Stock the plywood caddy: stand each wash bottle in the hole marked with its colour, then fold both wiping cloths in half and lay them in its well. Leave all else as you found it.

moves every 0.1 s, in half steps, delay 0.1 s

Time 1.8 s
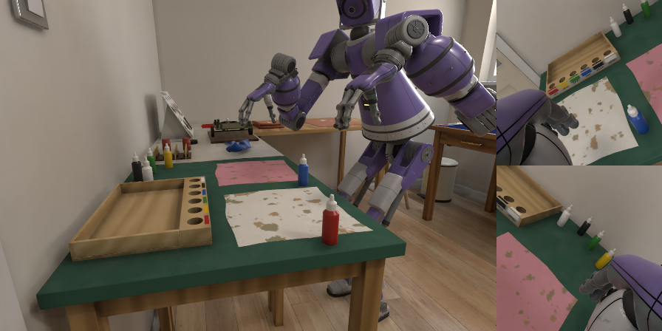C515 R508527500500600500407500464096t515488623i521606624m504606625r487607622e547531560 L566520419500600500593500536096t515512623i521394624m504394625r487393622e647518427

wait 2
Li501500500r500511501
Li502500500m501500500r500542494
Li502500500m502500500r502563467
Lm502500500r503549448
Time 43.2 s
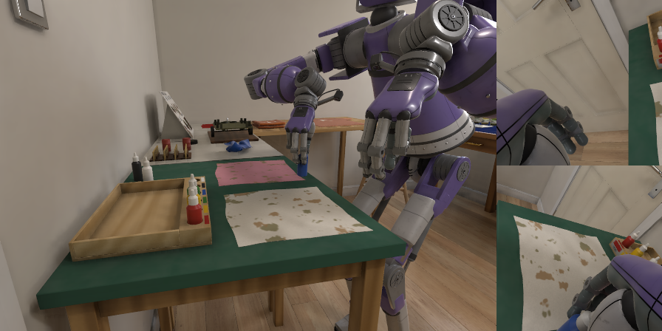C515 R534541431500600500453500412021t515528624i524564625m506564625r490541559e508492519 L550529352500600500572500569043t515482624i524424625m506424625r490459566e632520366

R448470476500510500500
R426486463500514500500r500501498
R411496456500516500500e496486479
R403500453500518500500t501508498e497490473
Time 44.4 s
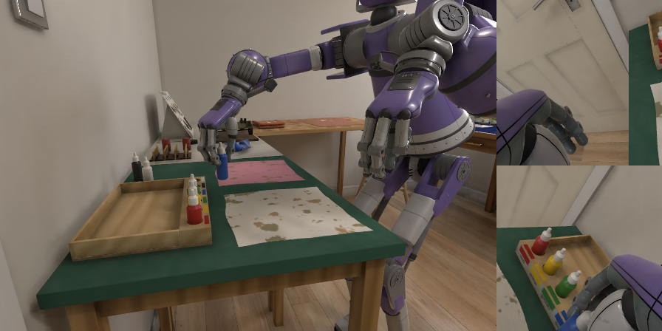C515 R477537404501600500424501435020t515529624i524564625m506564625r490543556e508485494 L550528352500600500572500569043t515482624i524424625m506424625r490459566e632520366

R433514467499514504500e518502438
R456514477499508504500
R474514489500504502500
R491508496500502502500
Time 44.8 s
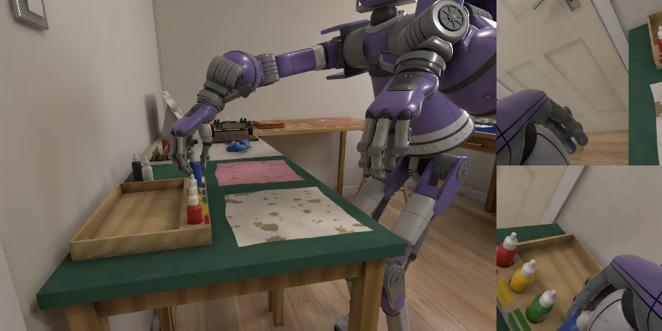C515 R467540399501600500420501440020t515529624i524564625m506564625r490543556e512485484 L550529352500600500572500569043t515482624i524424625m506424625r490459566e632520366

Rt501510498m500496499
Rt501508498i499494498m500497499
Ri499494499
R500502502498500500500
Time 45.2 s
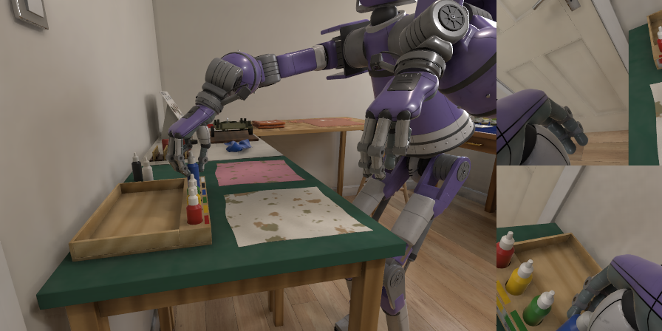C515 R466540399500600500420500440020t515528624i524564625m506564625r490543556e512485484 L550529352500600500572500569043t515482624i524424625m506424625r490459566e632520366

R498506502
R498510502496500497500
R500512502494500497500
R499514504
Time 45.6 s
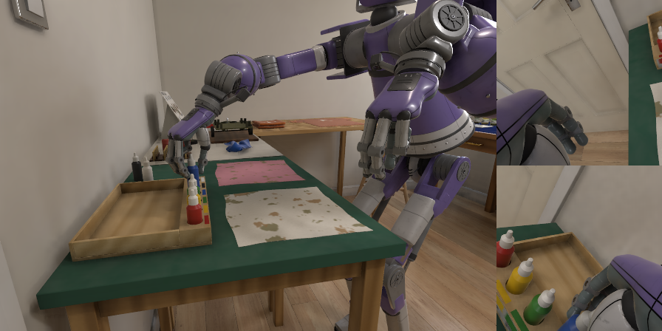C515 R466542399502600498420500440020t515528624i524564626m506564625r490543556e512487485 L550529352500600500572500569043t515482624i524424625m506424625r490459566e632520366

R500518500
R500524500
R500530500
R500528500
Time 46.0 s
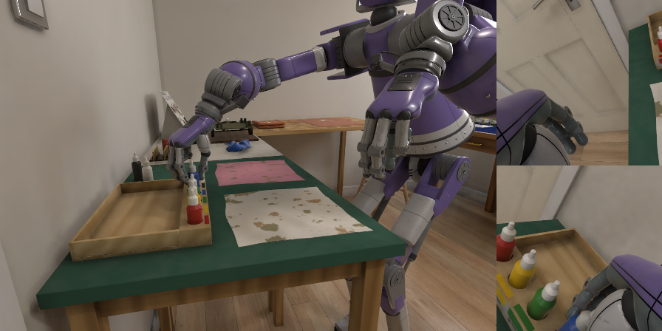C515 R466547399502600497420500440020t515528624i524564626m506564625r490543556e512489485 L550529352500600500572500569043t515482624i524424625m506424625r490459566e632520366

R500520500
R500512500
hold
hold
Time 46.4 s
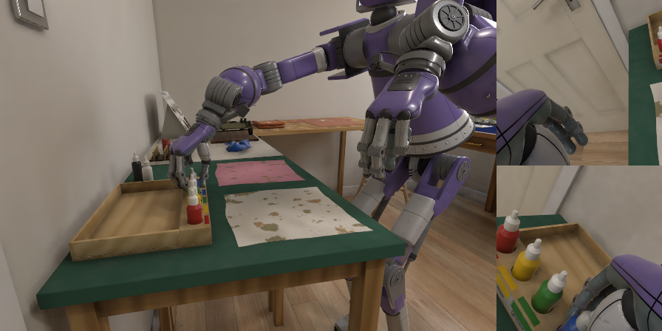C515 R466550399502600497420499440020t515528624i524564626m506564625r490543556e513491484 L550529352500600500572500569043t515482624i524424625m506424625r490459566e632520366

hold
Rt501504499i499497499m500499499
Rt501500500i500500501m500500501
Rt500499500i500501500m500501500
Rt500499500i500502500m500502500
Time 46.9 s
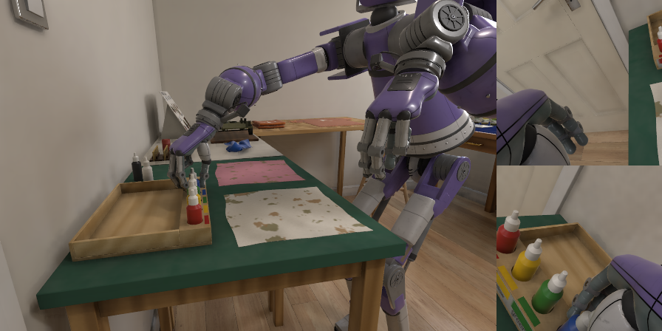C515 R466550399502600497420499440023t515527624i524565626m506564626r490543556e513491484 L550529352500600500572500569043t515482624i524424625m506424625r490459566e632520366

Rt500498500i500502500m500503500
Rt500497500i500503500m500503500
Rt500495500i500506499m500505500r500498504
Rr500499505
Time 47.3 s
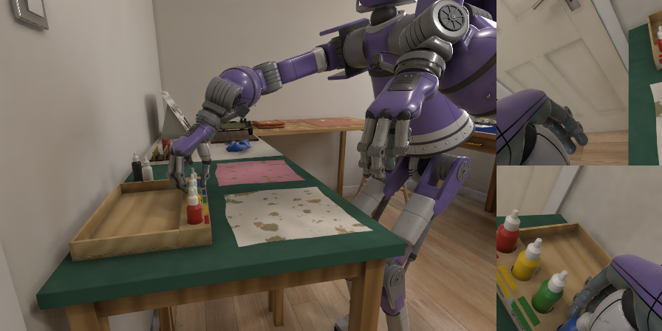C515 R466550399502600497420499440030t515524624i524568626m506568625r490542557e513491484 L550529352500600500572500569043t515482624i524424625m506424625r490459566e632520366

Rt500499500m500503500r500499505
Rr500499505
R500494500t500496500i500504500m500505500r500499505
R500484500r500499504
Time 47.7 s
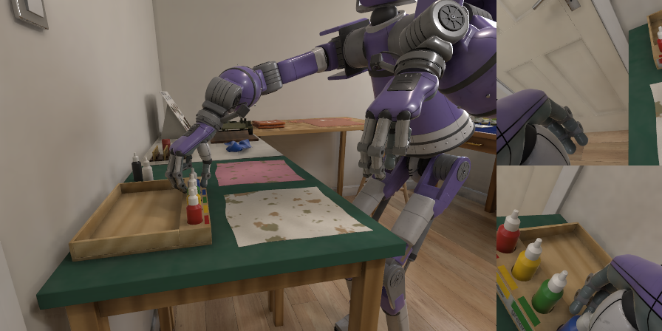C515 R466550399502600497420499440036t515521624i524573625m506572625r490541564e513491484 L550529352500600500572500569043t515482624i524424625m506424625r490459566e632520366

R500466500
R500446500
R497434506500502500500e486464511
R491432513500506500500e486462518
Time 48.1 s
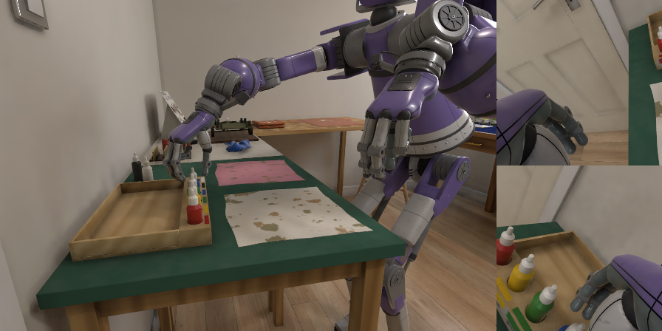C515 R466539399501600497419499441042t515518624i524575625m506576625r490540566e511486486 L550529352500600500572500569043t515482624i524424625m506424625r490459566e632520366

R482446527499510504500e484470521
R471460543500516508500
R460470559500524510500
R451470572500530512500
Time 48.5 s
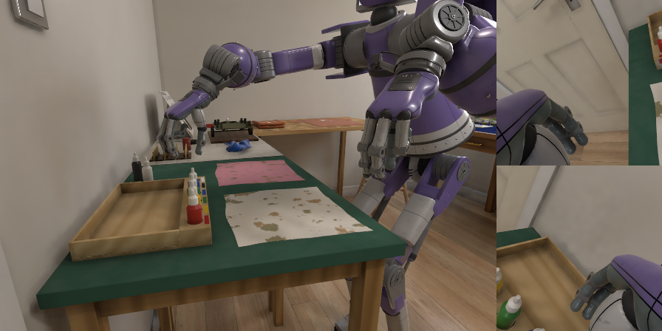C515 R460530408496600497413495451042t515518624i524575625m506576625r490540566e508481493 L550529352500600500572500569043t515482624i524424625m506424625r490459566e632520366

R448472579499532514500
R448472579501532515500
R446472577501532515500e492484541
R446472579499532514500e492480539
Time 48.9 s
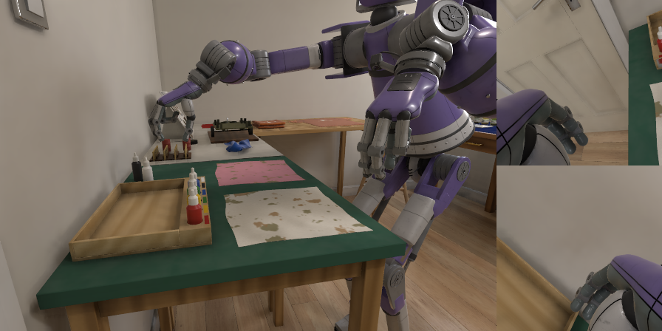C515 R449524424485599499405485472042t515518624i524575625m506576625r490540566e506479503 L550529352500600500572500569043t515482624i524424625m506424625r490459566e632520366

R446472581499532514500
R446472579501532515500
R446472581501534515500
R446472579501532515500
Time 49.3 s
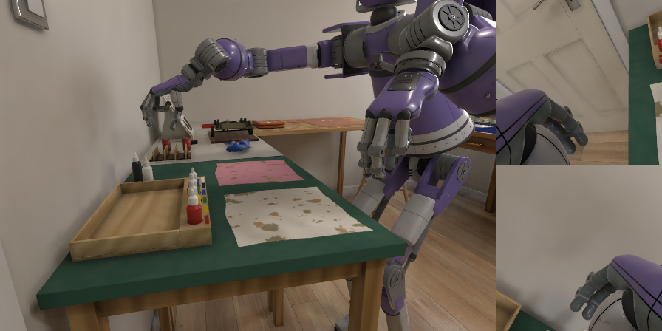C515 R437518442475597503403475495042t515518624i524575625m506576625r490540566e505477510 L550529352500600500572500569043t515482624i524424625m506424625r490459566e632520366

R446472579501532515500e499488518
R446472577499532514500e498486512
R446472577499532514500e500486512
R446474579501532515500
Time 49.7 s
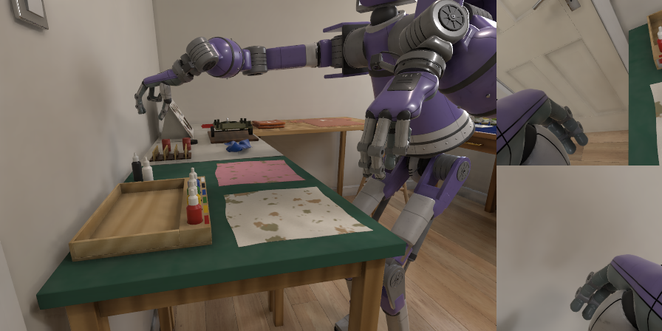C515 R425512459467594510408466518042t515518624i524575625m506576625r490540566e505474514 L550529352500600500572500569043t515482624i524424625m506424625r490459566e632520366

R449474576501532515500
R455476565500528512500
R466482548500520510500
R477488534501514506500
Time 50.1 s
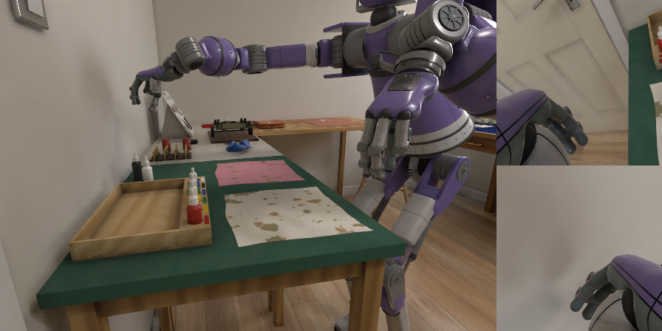C515 R415507473461591517416458535042t515518624i524575625m506576625r490540566e504473514 L550529352500600500572500569043t515482624i524424625m506424625r490459566e632520366

R488494518501508504500
hold
hold
hold
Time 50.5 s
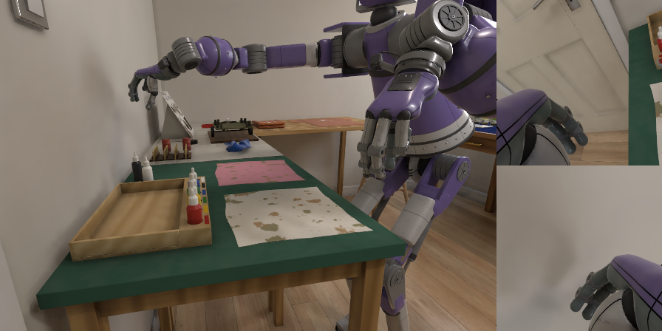C515 R414506475460590519419456538042t515518624i524575625m506576625r490540566e504473513 L550529352500600500572500569043t515482624i524424625m506424625r490459566e632520366

B500501499
B501505498
B503511496
B504517494
B505523491
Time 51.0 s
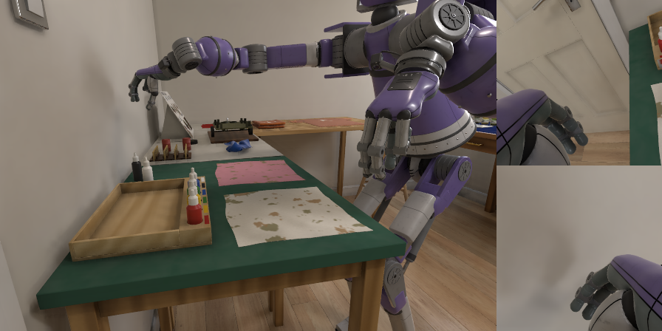C515 R414506474460590519419456539042t515518624i524575625m506576625r490540566e506473510 L549528350500600499573500569043t515482624i524424625m506424625r490459566e631520361

B506527489
B508531488
B509533487
B509535486
